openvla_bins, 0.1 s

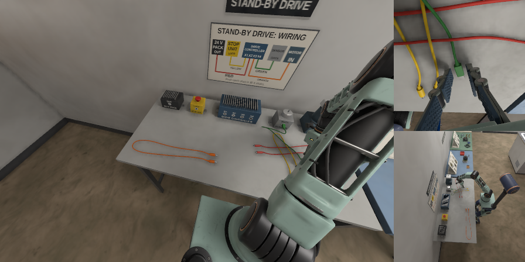R 551 155 652, 8 84 54, 97 -19 15, 31. Base. Camera 642, 0 -61 -79

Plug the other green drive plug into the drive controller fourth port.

128 129 130 128 128 128 57 128 128 128
